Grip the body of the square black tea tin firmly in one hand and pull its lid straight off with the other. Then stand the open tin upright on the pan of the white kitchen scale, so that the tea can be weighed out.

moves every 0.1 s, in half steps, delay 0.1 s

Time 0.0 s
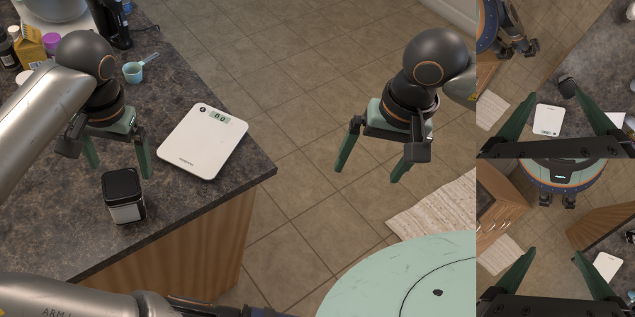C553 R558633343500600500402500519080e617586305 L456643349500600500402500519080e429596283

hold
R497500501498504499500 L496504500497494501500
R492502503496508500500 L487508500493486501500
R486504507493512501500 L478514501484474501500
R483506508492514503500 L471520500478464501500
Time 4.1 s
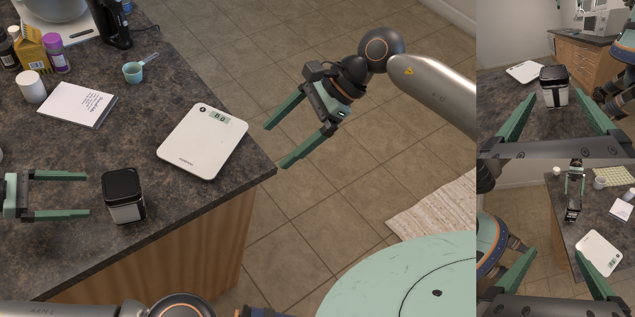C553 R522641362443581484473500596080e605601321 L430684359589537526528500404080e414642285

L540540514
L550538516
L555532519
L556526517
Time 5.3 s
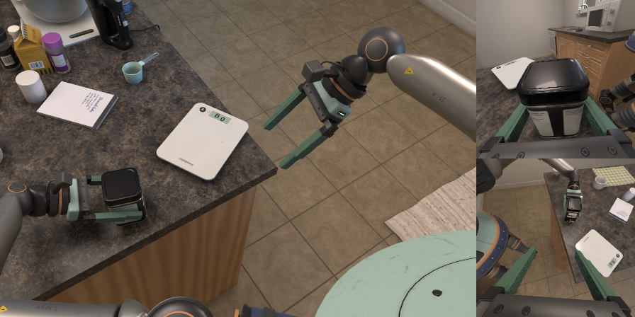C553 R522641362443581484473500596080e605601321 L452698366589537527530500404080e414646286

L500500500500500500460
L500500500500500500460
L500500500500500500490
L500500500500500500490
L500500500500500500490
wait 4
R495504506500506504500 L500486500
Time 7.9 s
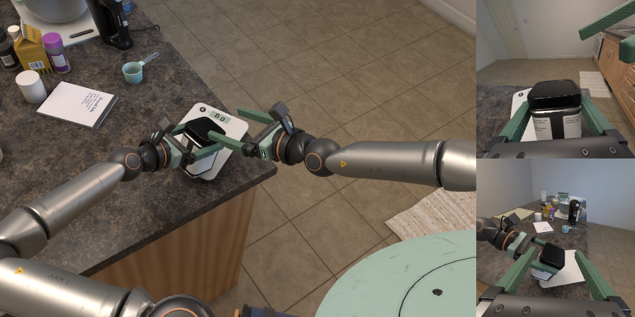C553 R500657389431536562567500574080e590596317 L493682403565537566571501430073e417642304

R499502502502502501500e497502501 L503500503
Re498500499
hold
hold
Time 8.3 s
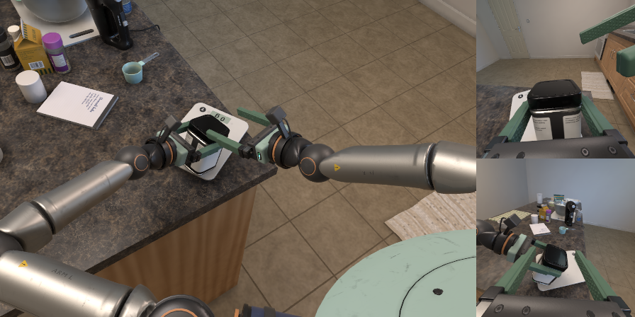C553 R500658390432534565569500572080e589597317 L494682404564537567572501431073e418642306

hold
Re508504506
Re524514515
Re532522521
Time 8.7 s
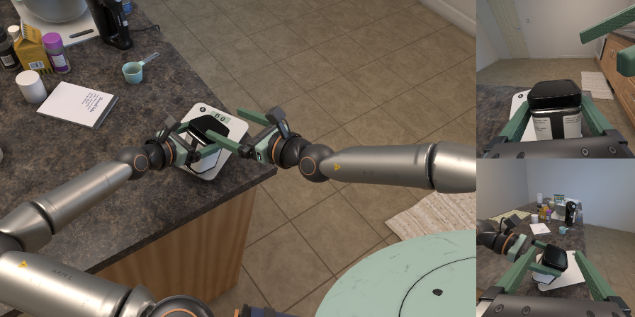C553 R500658390432534565569499572080e589597317 L494682404564538567572501431073e418641306

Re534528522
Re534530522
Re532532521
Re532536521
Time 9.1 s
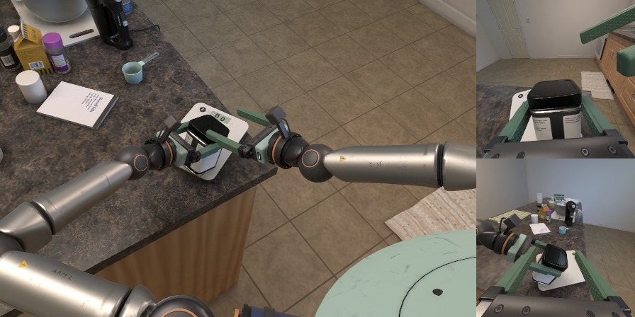C553 R500658390432534565569500572080e596603322 L494682404564538567572501431073e418642306

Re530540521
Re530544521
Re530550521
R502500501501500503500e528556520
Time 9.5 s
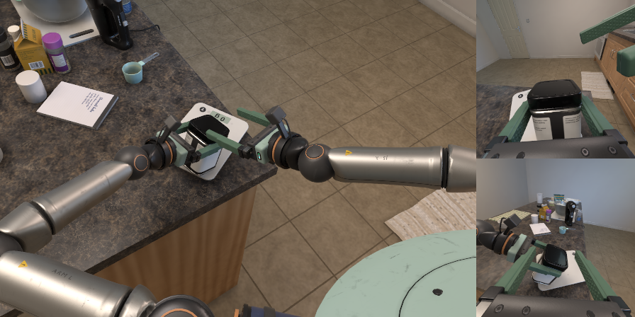C553 R500658390432534565569500572080e603611327 L494682404564538567572501431073e418642306

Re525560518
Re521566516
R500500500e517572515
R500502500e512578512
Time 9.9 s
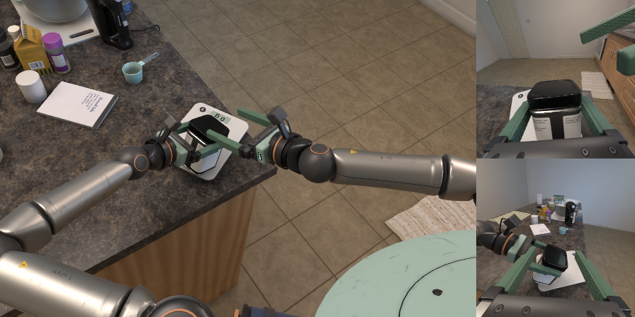C553 R500658390432534565569500572080e608624331 L494682404564538567572501431073e418642306

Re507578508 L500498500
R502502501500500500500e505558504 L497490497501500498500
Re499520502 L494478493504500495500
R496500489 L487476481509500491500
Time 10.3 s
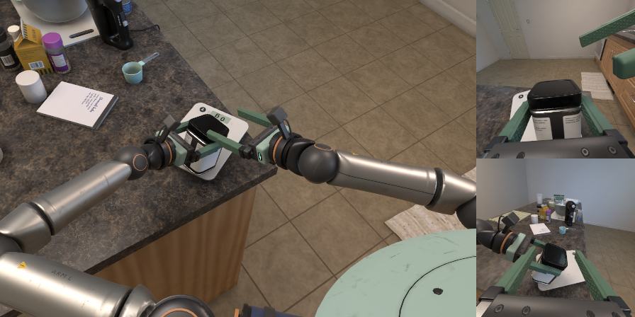C553 R500658390432534565569500572080e610639332 L493681404564536567572500431073e418642305

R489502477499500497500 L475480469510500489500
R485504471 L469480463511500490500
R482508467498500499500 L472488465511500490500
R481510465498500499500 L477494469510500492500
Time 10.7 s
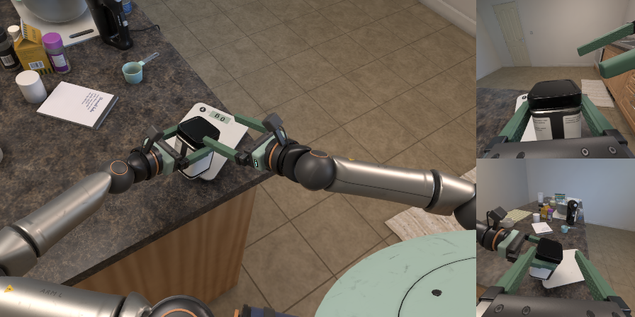C553 R498659385432535565569500572080e609639332 L488677397566526570572500431073e415643296

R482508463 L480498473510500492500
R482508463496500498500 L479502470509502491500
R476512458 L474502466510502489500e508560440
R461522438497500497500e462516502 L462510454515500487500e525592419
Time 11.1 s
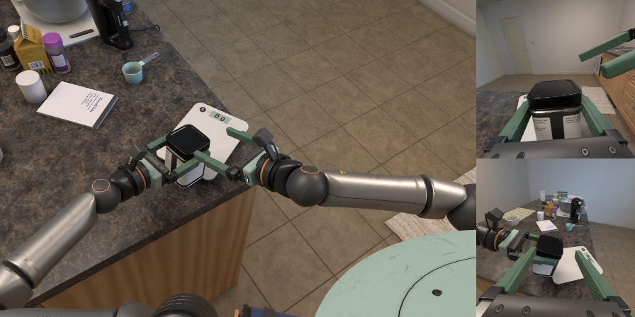C553 R494661377433537564569501572080e606640333 L483677390568517571572500431073e415652284

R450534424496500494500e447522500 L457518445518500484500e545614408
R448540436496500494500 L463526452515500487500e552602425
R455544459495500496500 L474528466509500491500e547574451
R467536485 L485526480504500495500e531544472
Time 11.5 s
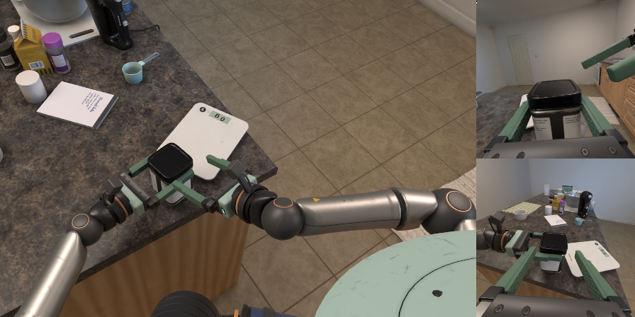C553 R484668363434541563569500572080e596644333 L475682380569502572572500431073e423673267

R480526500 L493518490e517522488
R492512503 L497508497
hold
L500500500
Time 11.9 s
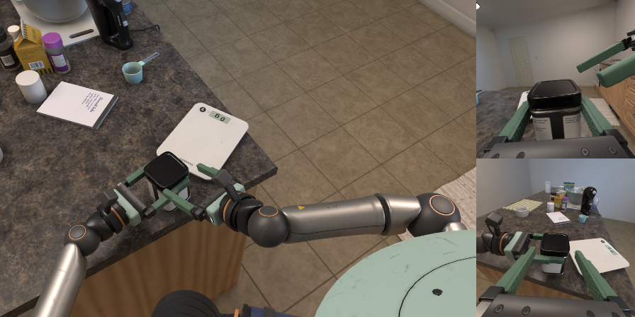C553 R480673363434542563569500572080e590647332 L474685378569500572572500431073e427680263

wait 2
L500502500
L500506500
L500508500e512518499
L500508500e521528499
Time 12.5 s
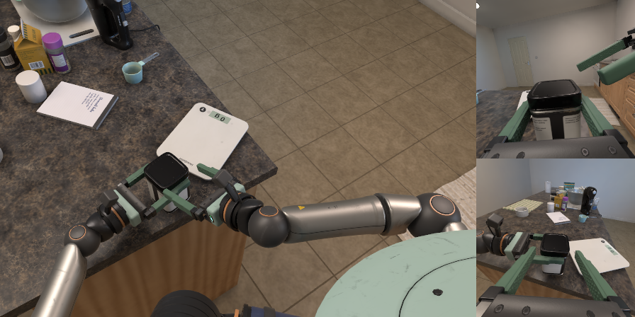C553 R480673363434542563569500572080e591647332 L474686378569500572572500431073e428680263

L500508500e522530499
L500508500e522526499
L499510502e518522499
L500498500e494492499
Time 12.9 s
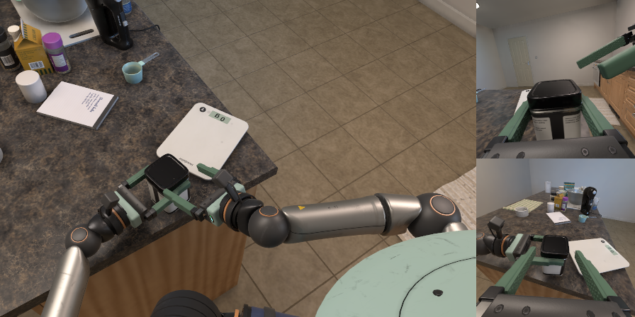C553 R480673363434542563569500572080e591647332 L474687378569500572572500431073e432686263

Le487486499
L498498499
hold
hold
